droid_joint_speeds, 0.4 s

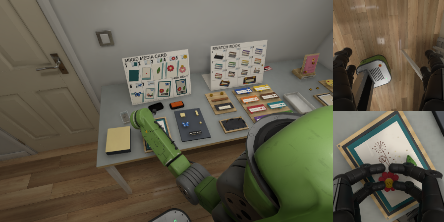R joints -12 -10 46 66 127 110 -70, 539 -176 840, 24 -25 -94, -71 -71 0, 4, tips 18 -12 129, 18 8 128, -18 14 131, -18 -14 131. L joints 49 -20 85 51 125 145 -128, 364 511 985, 8 3 -100, 93 -37 6, 126, tips 18 74 147, 18 -74 147, -18 -74 147, -18 74 147. Torso joints 745. Base. Head -27 51. Camera 101 -33 1586, 56 -29 -78, -45 -89 0

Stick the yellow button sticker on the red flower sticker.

[0.00, 0.02, -0.06, -0.02, 0.04, -0.08, 0.06, 0.97, 0.000, 0.000, 0.000, 0.000, 0.000, 0.000, 0.000, 0.000, 0.000, 0.000, 0.000, 0.000, 0.00, 0.00, 0.00, 0.00, 0.00, 0.00, 0.00, 0.00, 0.000, 0.000, 0.000, 0.000, 0.000, 0.000, 0.000, 0.000, 0.000, 0.000, 0.000, 0.000, 0.000, 0.000, 0.000, 0.000, 0.00, 0.00]
